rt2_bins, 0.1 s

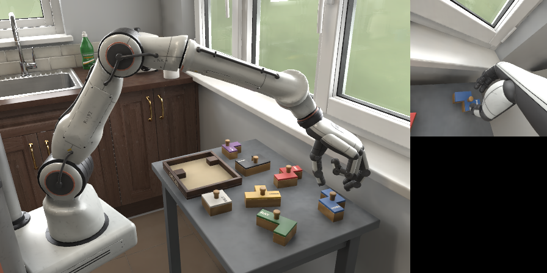R 585 -488 97, 0 0 -100, 54 -84 0, 46, tips 21 33 176, 33 100 178, 9 100 178, -14 57 94, -30 56 85. Camera -263 -865 616, 64 66 -40, 71 -70 -3

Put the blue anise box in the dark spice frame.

0 128 128 126 128 128 128 171 128 129 128 128 127 128 128 127 128 128 128 128 128 128 128
